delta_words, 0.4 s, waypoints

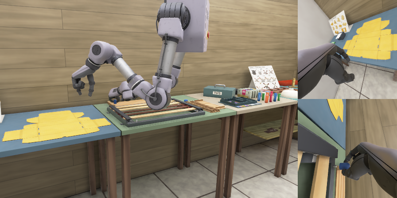R -256 390 1647, 0 71 70, -98 -16 16, 7, tips 15 30 124, 22 61 125, 5 45 63, -12 43 56, -28 40 51. L -298 203 1011, 0 100 0, 95 0 -30, 26, tips 15 -18 124, 23 -75 125, 5 -43 74, -11 -40 66, -27 -38 59. Base. Camera 462, 0 22 98, 100 0 0

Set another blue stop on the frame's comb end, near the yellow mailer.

R down 21 near 1 tipaway 0 close 7t504519494i498482493m500500500r500500500l500500500 L right 0 open 1t500500500i500500500m500500500r500500500l500500500
